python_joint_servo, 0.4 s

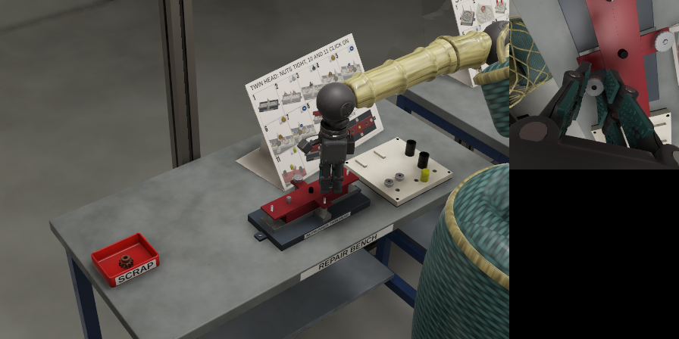R joints 106 45 82 126 -79 -87 -149, 573 -106 123, 0 -2 -100, 75 -67 1, 21. Torso joints 612. Base. Camera -318 967 1211, 59 -54 -60, -68 -73 0
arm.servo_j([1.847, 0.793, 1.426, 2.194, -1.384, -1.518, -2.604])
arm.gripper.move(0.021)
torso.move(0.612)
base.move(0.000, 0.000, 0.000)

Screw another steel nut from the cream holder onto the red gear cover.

arm.servo_j([1.816, 0.761, 1.418, 2.198, -1.421, -1.487, -2.760])
arm.gripper.move(0.000)
